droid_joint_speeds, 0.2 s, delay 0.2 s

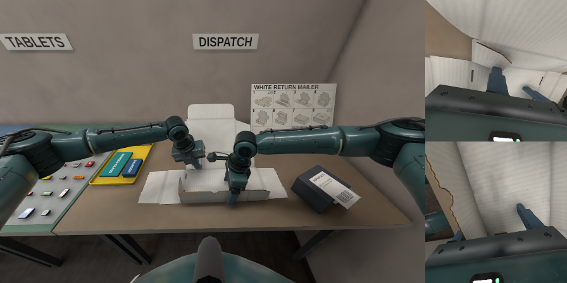R joints 90 31 -104 106 89 -68 -16, 410 -65 837, -2 16 -99, 100 2 -1, 87. L joints 84 29 -93 93 80 -69 67, 509 56 859, 18 -22 -96, 0 -98 22, 0. Torso joints 347. Base. Head -1 38. Camera 113 -2 1288, 79 -1 -61, -2 -100 0

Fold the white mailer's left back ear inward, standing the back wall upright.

[0.00, 0.00, 0.00, 0.00, 0.00, 0.00, 0.00, 0.20, -0.32, 0.90, 0.32, 0.56, 0.28, 0.52, -0.52, 0.64, 0.000, 0.000, 0.000, 0.00, 0.00, 0.00]
